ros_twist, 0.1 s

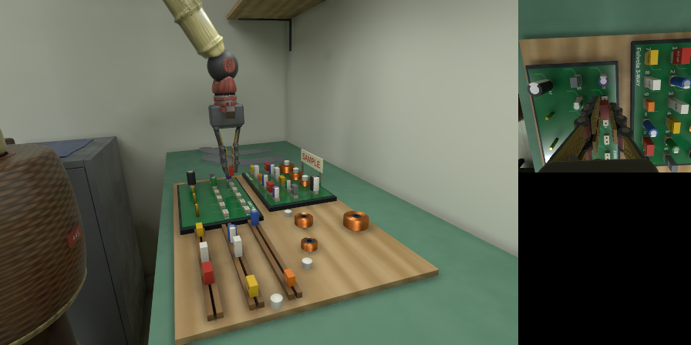R 564 192 88, 0 0 -100, 99 10 0, 14. Camera 511 -604 325, 16 94 -31, 98 -18 -4

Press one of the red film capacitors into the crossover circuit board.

twist: {linear: {x: -0.002, y: 0.003, z: -0.048}, angular: {x: -0.06, y: 0.00, z: 0.00}}
gripper: {position: 0.000}
